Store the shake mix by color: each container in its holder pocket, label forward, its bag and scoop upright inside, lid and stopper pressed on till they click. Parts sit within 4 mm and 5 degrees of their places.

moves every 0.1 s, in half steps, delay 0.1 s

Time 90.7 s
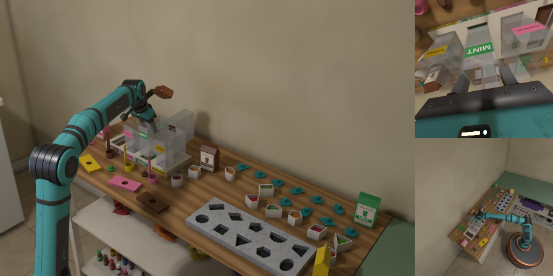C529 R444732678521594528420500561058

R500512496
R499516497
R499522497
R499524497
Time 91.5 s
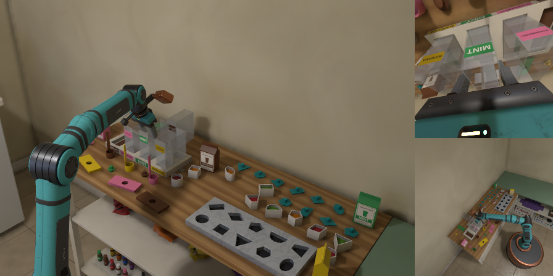C529 R444739677521594528420500561058

hold
hold
hold
hold
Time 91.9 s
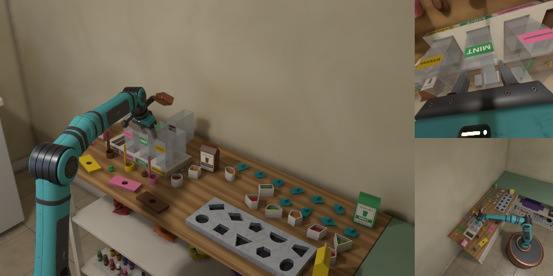C529 R444740677521594528420500561058

R501498498500500500512
hold
hold
hold
R499492497
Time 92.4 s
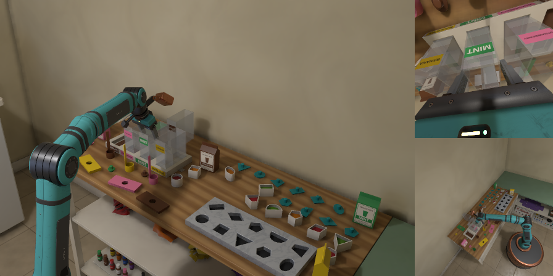C529 R444740678521594527420500561070

R499484497
R499468497
R499448497
R499430497
